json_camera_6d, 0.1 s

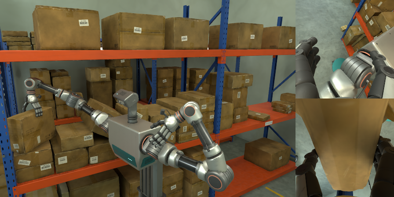R -889 112 1666, -8 98 18, 97 12 -22, 118, tips 0 -67 146, 23 70 147, 0 69 147, -23 68 146. L 31 184 1128, -79 57 25, -5 -46 89, 116, tips 0 68 145, 23 -66 147, 0 -66 147, -23 -66 147. Base. Camera 1997, 0 -98 -22
{"right": {"position": [-0.889, 0.112, 1.666], "rotation": [0.242, -0.158, 0.957, 0.967, 0.122, -0.224], "gripper": 0.118, "thumb": [0.000, -0.067, 0.146], "index": [0.023, 0.070, 0.147], "middle": [0.000, 0.069, 0.147], "ring": [-0.023, 0.068, 0.146]}, "left": {"position": [0.031, 0.184, 1.128], "rotation": [-0.618, -0.685, -0.387, -0.046, -0.460, 0.887], "gripper": 0.116, "thumb": [0.000, 0.068, 0.145], "index": [0.023, -0.066, 0.147], "middle": [0.000, -0.066, 0.147], "ring": [-0.023, -0.066, 0.147]}, "base": [0.000, 0.000, 0.000]}

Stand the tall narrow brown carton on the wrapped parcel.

{"right": {"position": [-0.891, 0.111, 1.665], "rotation": [0.242, -0.158, 0.957, 0.967, 0.120, -0.225], "gripper": 0.103, "thumb": [0.000, -0.037, 0.150], "index": [0.023, 0.057, 0.151], "middle": [0.000, 0.053, 0.150], "ring": [-0.023, 0.045, 0.150]}, "left": {"position": [0.030, 0.183, 1.129], "rotation": [-0.618, -0.684, -0.387, -0.046, -0.460, 0.887], "gripper": 0.117, "thumb": [0.000, 0.068, 0.145], "index": [0.023, -0.066, 0.147], "middle": [0.000, -0.066, 0.147], "ring": [-0.023, -0.066, 0.147]}, "base": [0.000, 0.000, 0.000]}
